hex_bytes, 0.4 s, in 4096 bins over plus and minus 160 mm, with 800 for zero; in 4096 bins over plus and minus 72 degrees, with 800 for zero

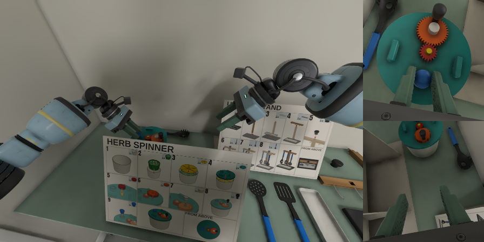R 129 269 317, -61 78 12, 19 -1 98, 49. L -196 402 394, 57 82 -5, -8 0 -100, 24. Base. Head -3 40. Camera 537, 0 64 76, 100 0 0

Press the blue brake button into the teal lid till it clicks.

8008008008008008008DB7B77FE86C800800800FFF800800800800800
